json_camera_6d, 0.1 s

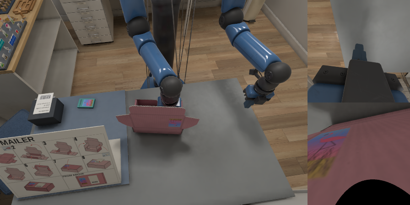R 66 57 756, 3 50 87, -100 -3 5, 69. L 438 9 759, 3 50 86, -100 -5 6, 0. Base. Camera 761, -2 -50 -86
{"right": {"position": [0.066, 0.057, 0.756], "rotation": [-0.055, 0.865, -0.498, -0.998, -0.034, 0.049], "gripper": 0.069}, "left": {"position": [0.438, 0.009, 0.759], "rotation": [-0.070, 0.862, -0.502, -0.997, -0.048, 0.057], "gripper": 0.000}, "base": [0.000, 0.000, 0.000]}

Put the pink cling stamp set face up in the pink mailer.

{"right": {"position": [0.067, 0.069, 0.777], "rotation": [-0.054, 0.864, -0.500, -0.998, -0.034, 0.050], "gripper": 0.067}, "left": {"position": [0.438, 0.009, 0.759], "rotation": [-0.070, 0.862, -0.502, -0.997, -0.048, 0.057], "gripper": 0.000}, "base": [0.000, 0.000, 0.000]}
